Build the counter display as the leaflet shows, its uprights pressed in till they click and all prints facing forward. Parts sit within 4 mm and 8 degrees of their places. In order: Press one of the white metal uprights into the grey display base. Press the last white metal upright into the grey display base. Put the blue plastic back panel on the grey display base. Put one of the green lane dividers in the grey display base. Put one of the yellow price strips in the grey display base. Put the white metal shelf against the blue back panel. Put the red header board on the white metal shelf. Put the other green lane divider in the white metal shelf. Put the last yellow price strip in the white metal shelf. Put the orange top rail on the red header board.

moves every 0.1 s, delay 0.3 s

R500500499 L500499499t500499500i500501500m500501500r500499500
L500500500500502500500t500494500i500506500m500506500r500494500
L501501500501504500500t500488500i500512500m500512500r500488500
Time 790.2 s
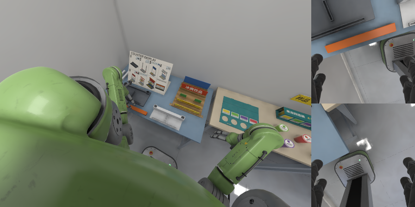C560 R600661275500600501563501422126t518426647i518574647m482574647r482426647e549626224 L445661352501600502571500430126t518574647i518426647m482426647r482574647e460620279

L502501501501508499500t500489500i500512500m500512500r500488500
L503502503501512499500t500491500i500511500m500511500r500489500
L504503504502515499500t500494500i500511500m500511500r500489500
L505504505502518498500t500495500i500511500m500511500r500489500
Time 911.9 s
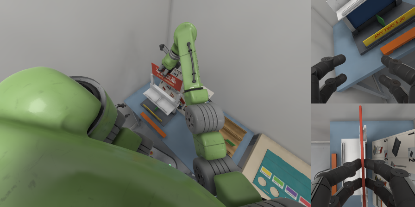C560 R512612371477594523570500571000t518493646i518507646m482507646r482494646e539581285 L442678337562552559536549420057t519536646i518464646m482464647r482536646e472638266

hold
hold
R502500497
hold
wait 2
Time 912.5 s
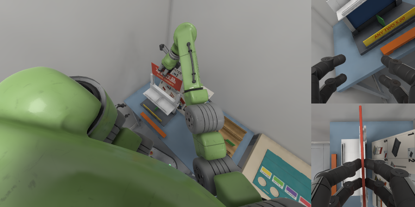C560 R512612371477594524570500571000t518493646i518507646m482507646r482494646e539581285 L441678337562552559536549420057t519536646i518464646m482464647r482536646e471638266

R501501498499501500500
R502503497499502500500
R502505497
R501506498500501501500
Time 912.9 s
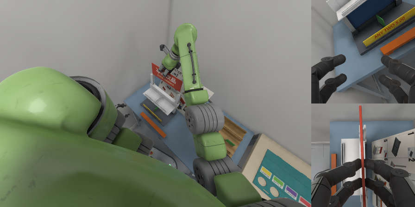C560 R513613370477594524570500571000t518493646i518507646m482507646r482494646e539582284 L441678337562552559536549420057t519536646i518464646m482464647r482536646e471638266

R499505500
R498503501
R498501501
R499501500
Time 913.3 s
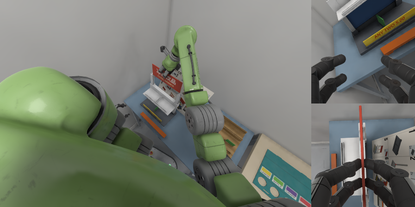C560 R513615370477594523572501570000t518493646i518507646m482507646r482494646e539583284 L441678337562552559536549420057t519536646i518464646m482464647r482536646e471638266

R500502498501500501500
R501503497502500501500
R502505497502500502500
R502506497502500502500
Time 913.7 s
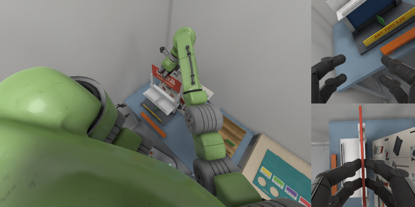C560 R513616371476594523572501569000t518493646i518507646m482507646r482494646e539583285 L441678337562552559536549420057t519536646i518464646m482464647r482536646e471638266

R502507496
R502507496
hold
R501501498
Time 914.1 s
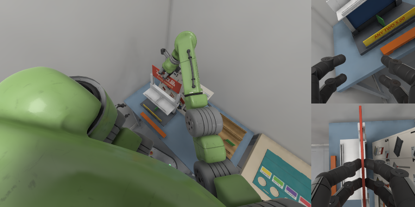C560 R513618371474593525572501569000t518493646i518507646m482507646r482494646e540586283 L441678337562552559536549420057t519536646i518464646m482464647r482536646e471638266

hold
hold
R500506498t500523486m500463473r500537473
R500515498
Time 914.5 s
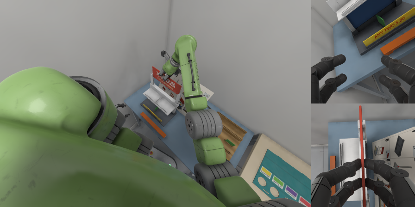C560 R513621370474593526572501570000t518493646i518507646m482507646r482494646e540588282 L441678337562552559536549420057t519536646i518464646m482464647r482536646e471638266

R501525498
R501530499
R501532498
R500528498e501519496 Le500499500
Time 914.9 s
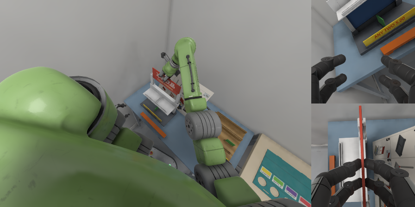C560 R513624370474593525572501569000t518493646i518507646m482507646r482494646e540590281 L441678337562552559536549420057t519536646i518464646m482464647r482536646e471638266

R500521498
R500513498
R501508498
R501506498
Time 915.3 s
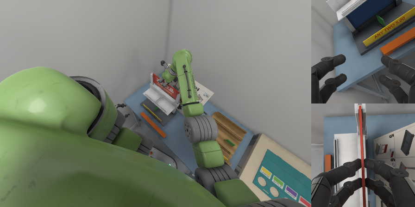C560 R513637370474593525572501570000t518493646i518507646m482507646r482494646e540597280 L441678337562552559536549420057t519536646i518464646m482464647r482536646e471637266

hold
hold
R500501499t500518490i500471483m500470481r500530481
Rt500506497i500489495m500489495r500511495
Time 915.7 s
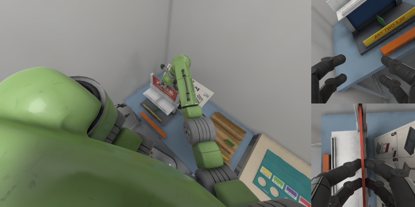C560 R514642370474593526572501570000t518493646i518507646m482507646r482494646e541600279 L441678337562552559536549420057t519536646i518464646m482464647r482536646e471637266

Rt500499500i500501500m500501500r500499500
Rt500499500m500501500
Rt500499500i500502500m500501500r500499500
Rt500498500i500502500m500502500r500499500
Rt500494500i500506500m500505500r500494500
Rt500489500i500511500m500511500r500487500
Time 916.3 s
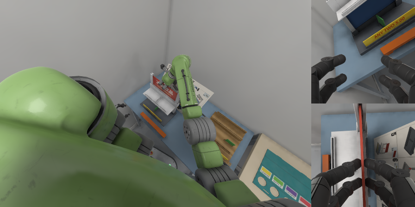C560 R513642370474593526572501569001t518491646i518509647m482509647r482492646e540600279 L441678337562552559536549420057t519536646i518464646m482464647r482536646e471637267

R501498498t500491500i500509500m500509500r500489500
Rt500495500r500493500
Rm500502500r500498500
hold
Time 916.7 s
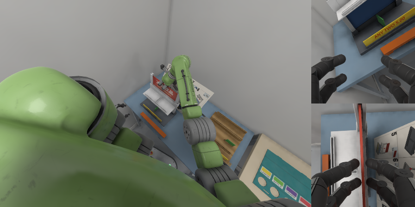C560 R513642370474593525572501570013t518485646i518514647m482514647r482487646e541600279 L441678337562552559536549420057t519536646i518464646m482464647r482536646e471637266

R500498499
R500493499
R500485498
R500477498
R502472497
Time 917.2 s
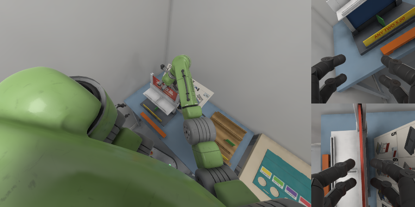C560 R514642370474593526572501569024t518480646i518520647m482520647r482480646e541600279 L441678337562552559536549420057t519536646i518464646m482464647r482536646e471637266

R512471491498500498500
R523472484496500495500
R534478476495500493500
R541485471496501492500
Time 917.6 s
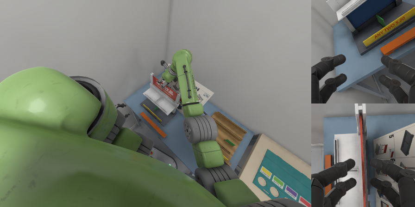C560 R514634370474593526572501569024t518480646i518520647m482520647r482480646e540596280 L441678337562552559536549420057t519536646i518464646m482464647r482536646e471637266

R545492468498501492500
R546496467500501491500e512511474 Le500499500
R546501466503501491500
R545504466505501490500
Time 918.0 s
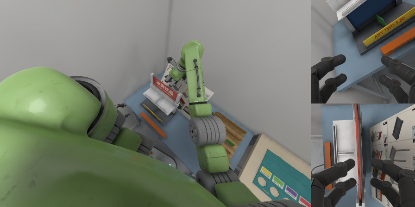C560 R527624361483596521572498569024t518480646i518520647m482520647r482480646e544591275 L442678337562552559536549420057t519536646i518464646m482464647r482536646e471637266

R544508467506501488500
R544511467507501487500
R543515467508501485500
R543517468508500484500
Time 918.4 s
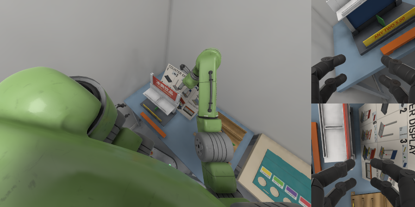C560 R546624348495596526572486568024t518480646i518520647m482520647r482480646e549597262 L441678337562552559535549420057t519536646i518464646m482464647r482536646e471637267

R541519468507500483500
R540521469505500482500
R539523470502500481500
R538524471499500480500
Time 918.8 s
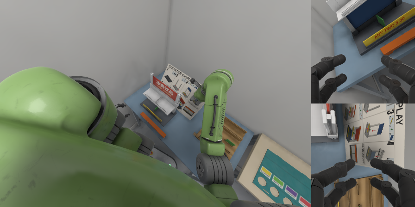C560 R564630336514592537568463564024t518480646i518520647m482520647r482480646e550610245 L441678337562552559535549420057t519536646i518464646m482464647r482536646e471637267

R538526472496501481500
R538527472492502483500
R537528473488503486500e499505490 Le501504500
R536528475486504489500
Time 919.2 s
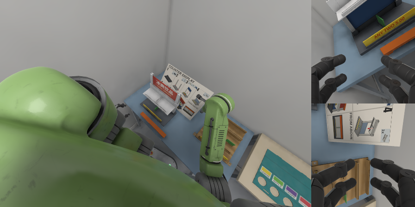C560 R581639324537583541555444562024t518480646i518520647m482520647r482480646e549621230 L441678338562552559535549420057t519536646i518464646m482464647r482536646e471637267

R535527476484505493500
R533526477483506496500
R531525479482507499500
R530524480483508502500
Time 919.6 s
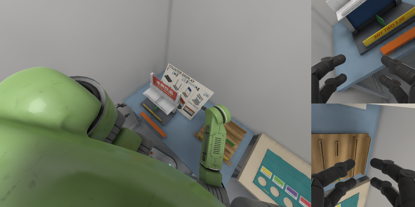C560 R598650312555579527546444569024t518480646i518520647m482520647r482480646e549624224 L441677338562552559536549420057t519536646i518464646m482464647r482536646e471637267

R530524480484508504500
R530525480484508505500
R531526479485508507500
R532527478486508508500
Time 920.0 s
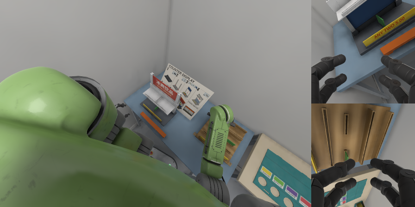C560 R612660303558582501552462577024t518480646i518520647m482520647r482480646e551624230 L441677337562552559536549420057t519536646i518464646m482464647r482536646e471637267

R533531478488508508500
R532535478489507507500
R528538480492505504500
R522540484494503502500
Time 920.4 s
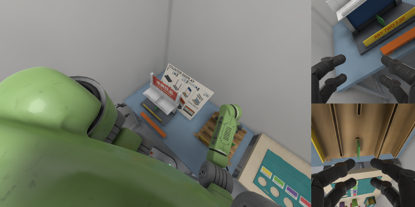C560 R625672293548584476564485576024t518480646i518520647m482520647r482480646e558624240 L441677337562552559536549420057t519536646i518464646m482464647r482536646e471637267

R512538491
R503532497500500499500
R499525499501500499500
R498518500
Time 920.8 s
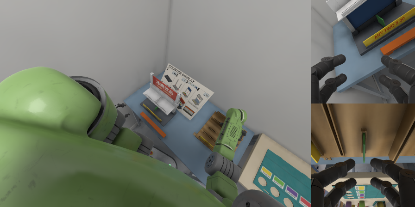C560 R636688284539583461570501571024t518480646i518520647m482520647r482480646e566625248 L441677337562552559535549420057t519536646i518464646m482464647r482536646e471637267

R499509500
hold
hold
hold
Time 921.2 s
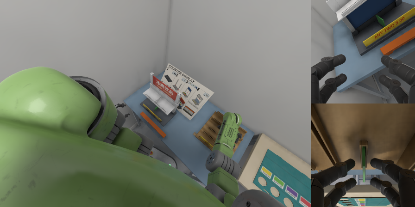C560 R638699284539583460571501570024t518480646i518520647m482520647r482480646e568627249 L441677337562552559536549420057t519536646i518464646m482464647r482536646e471637267

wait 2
R499500500
hold
R499499500
hold
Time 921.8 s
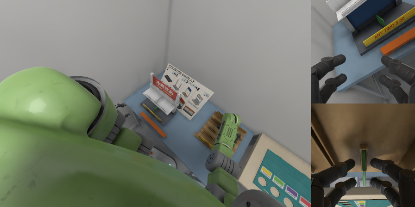C560 R637700284539583460571500571024t518480646i518520647m482520647r482480646e568627249 L441677337562552559535549420057t519536646i518464646m482464647r482536646e471637267

hold
Rt500502500i500497500m500497500r500502500
Rt500504500i500495500m500495500r500505500
Rt500504500i500495500m500495500
Rt500504500i500495500m500495500r500505500
Rt500504500i500495500m500495500r500505500
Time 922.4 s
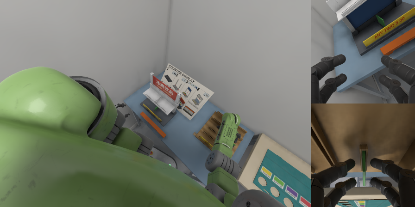C560 R637700284539583460571500571023t518480646i518519647m482520647r482480646e568627249 L441677337562552559535549420057t519536646i518464646m482464647r482536646e471637267

Rt500504500i500495500m500495500r500505500
Rt500504500i500495500m500495500r500505500
Rt500504500i500495500m500495500r500505500
Rt500504500i500495500m500495500r500505500
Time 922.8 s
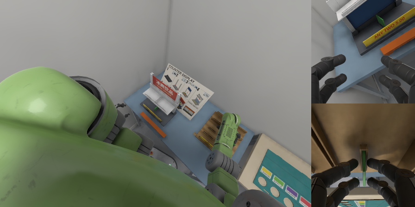C560 R637700284539583460571500571012t518486646i518513647m482514647r482486646e568627249 L441677337562552559535549420057t519536646i518464646m482464647r482536646e471637267

Rt500504501i500499500m500495500r500505500
R500499499t500504500i500500499m500499499r500500499
R500493499t500502499i500494498m500495498r500505498
R498485500500499500500t500505496i500486494m500488494r500511494
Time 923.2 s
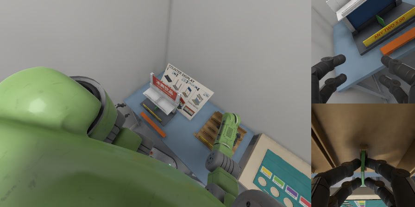C560 R637700284539583460571500571003t518491646i518509647m482509647r482491647e568627249 L441677337562552559535549420057t519536646i518464646m482464647r482536646e471637267

R489476503500496499500t500509495i500480491m500483492r500518492
R478470506501493497500t500511494m500482491
R466469510502488495500t500511495i500484492r500517492
R456472513502485493500
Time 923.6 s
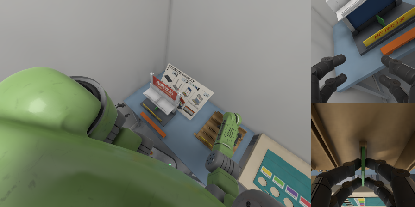C560 R637697284539583461570500571000t518492646i518508647m482508647r482491647e567627249 L441677337562552559535549420057t519536646i518464646m482464647r482536646e471637267

R450476514502483492500
R449478515503483492500
R449480515504483493500
R449481514504483494500
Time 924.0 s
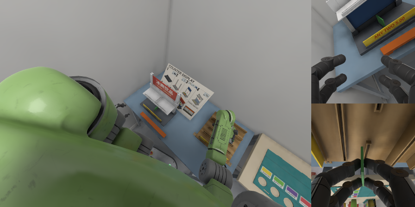C560 R624685289551581470558494582000t518492646i518507647m482507647r482492646e557627239 L441677337562552559535549420057t519536646i518464646m482464647r482536646e471637267

R449481514504483495500
R449481514504484495500
R449482515503484496500
R449483515502483498500
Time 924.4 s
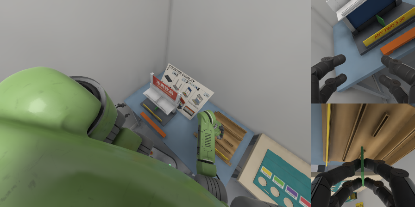C560 R603676296564576489534484593000t518492646i518507647m482507647r482492646e549627227 L441677338562552559536549420057t519536646i518464646m482464647r482536646e471637267

R449483516501484499500
R449483517500484499500
R449483518498485499500
R449484519497485500500
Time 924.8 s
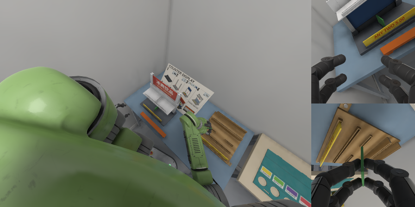C560 R582668303569572509510479597000t518492646i518507647m482507647r482492646e549625221 L441677338562552559536549420057t519536646i518464646m482464647r482536646e471637267

R450484521496486500500
R450485522495486500500
R450486524494486500500
R451489526494486499500
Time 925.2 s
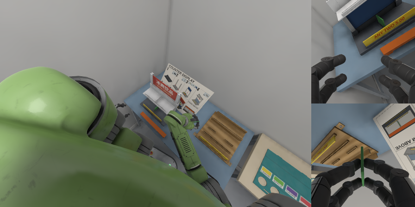C560 R560661311567571523488480597000t518492646i518507647m482507647r482492646e547623226 L441677338562552559536549420057t519536646i518464646m482464647r482536646e471637267

R453491528494486499500
R455492530494486498500
R457495533495485498500
R459498536497483499500
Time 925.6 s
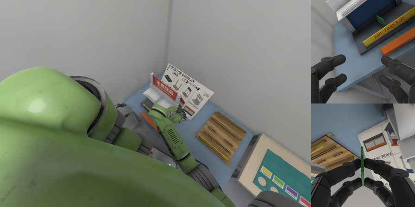C560 R539655321562572530468489594000t518492646i518507647m482507647r482492646e540621238 L441677337562552559536549420057t519536646i518464646m482464647r482536646e471637267

R462502539498483499500
R466505541499483499500
R472508540500485499500
R479509536500487499500
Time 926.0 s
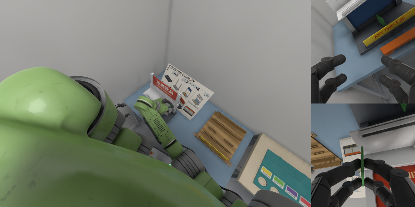C560 R520653336558573537448497585000t518492646i518507647m482507647r482492646e529617250 L441677337562552559536549420057t519536646i518464646m482464647r482536646e472637267

R487508527501492500500
R493505518501496501500
R498503509
hold
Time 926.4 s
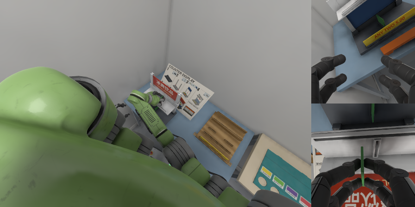C560 R507656353551572547432501573000t518492646i518507647m482507647r482492646e521614261 L442677337562552559536549420057t519536646i518464646m482464647r482536646e472637266

hold
hold
hold
hold
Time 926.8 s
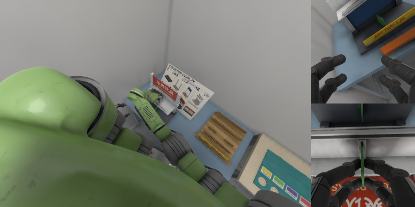C560 R505658358549572549429500571000t518492646i518507647m482507647r482492646e519613264 L442677337562552559536549420057t519536646i518464646m482464647r482536646e472637266

hold
R501500498
hold
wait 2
R501500499500500499500t500510495i500487494m500485492r500515493
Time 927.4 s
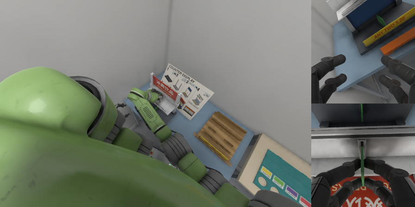C560 R505658358549572549429500571000t518492646i518507647m482507647r482492646e520613264 L442677337562552559536549420057t519536646i518464646m482464647r482536646e472637266

R501502500t500509496i500488495m500486494r500513495
R501503500i500489495m500487494r500512495
R501504499t500508496m500488494
R500505498i500490496r500512495
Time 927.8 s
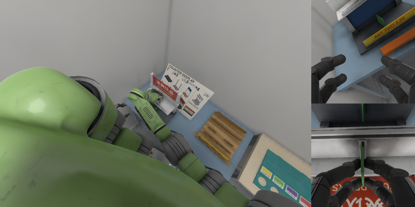C560 R505658358549572549429500571000t518492646i518507647m482507646r482492646e519613264 L442677337562552559536549420057t519536646i518464646m482464647r482536646e472637267

R500505498m500488495r500511495
R499503498t500507497
R499501497i500490496m500489495
R498499496
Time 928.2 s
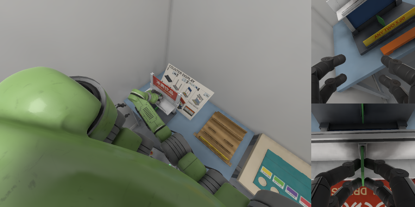C560 R505660358549572549429500571000t518492646i518507647m482507647r482492647e519613264 L442677337562552559536549420057t519536646i518464646m482464647r482536646e472637266

Rr500510496
R500500498498499502500
R501501499496499504500i500491496
R502501500494500506500
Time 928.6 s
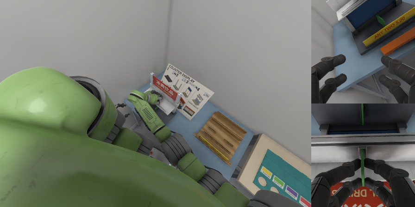C560 R505661357549572549429500571000t518492646i518507647m482507647r482492647e519614264 L442677337562552559536549420057t519536646i518464646m482464647r482536646e472637266

R502502500493500507500
R502503501494500506500
R502503500495500505500
R502501499497500504500
